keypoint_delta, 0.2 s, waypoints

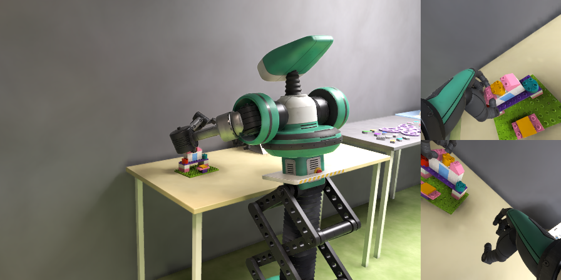R 169 578 2083, -1 100 1, -65 -1 76, 31, tips 16 15 107, 16 78 108, 6 44 74, -10 40 66, -22 39 59. L -100 583 2025, -2 100 2, 66 2 -75, 16, tips 17 -25 106, 17 -67 107, 6 -45 63, -10 -42 56, -22 -42 51. Base. Camera 1428, 0 25 97, 100 -2 0

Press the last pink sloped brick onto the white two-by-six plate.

R498501502504501496498501503t500499500i500500500m500500500r500500500l500500500 L499508502490499508510501485t501488496i502515495m500500500r500500500l500500499 B500500500
